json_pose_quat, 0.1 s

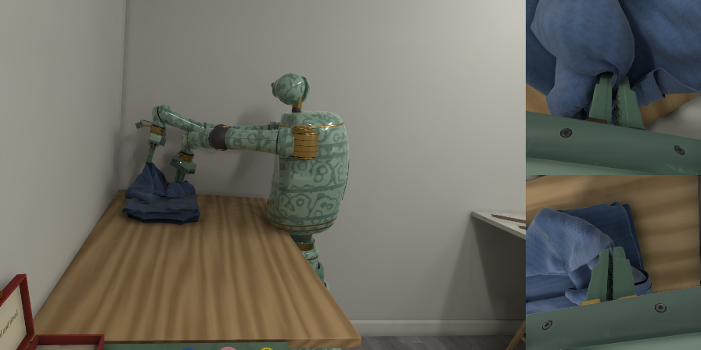R 686 -135 988, 21 3 -98, 14 -99 0, 3. L 556 -135 889, 21 -7 -98, 79 -58 21, 6. Base. Camera 304 1646 1319, -7 -98 -19, -99 5 11
{"right": {"position": [0.686, -0.135, 0.988], "rotation": [0.006, -0.992, -0.067, -0.105], "gripper": 0.003}, "left": {"position": [0.556, -0.135, 0.889], "rotation": [0.078, 0.884, 0.454, 0.078], "gripper": 0.006}, "base": [0.000, 0.000, 0.000]}

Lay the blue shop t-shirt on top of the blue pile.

{"right": {"position": [0.686, -0.134, 0.989], "gripper": 0.005}, "left": {"position": [0.560, -0.135, 0.887], "rotation": [0.081, 0.874, 0.471, 0.082], "gripper": 0.007}}
